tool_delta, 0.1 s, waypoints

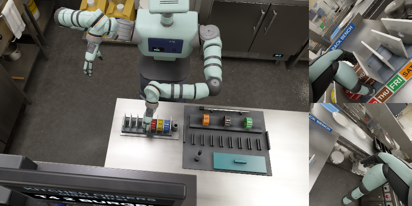R -258 887 697, 0 100 0, -45 0 -89, 81, tips 13 -10 103, 18 89 104, 3 90 105. L -34 1188 558, -3 100 0, 16 0 99, 62, tips 12 -1 105, 20 -76 105, 5 -75 105. Base. Camera 1249, 0 87 50, 100 0 0

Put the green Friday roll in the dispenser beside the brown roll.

R500500500 L501500499500500500506t500503500i500497500m500496500 B500499500
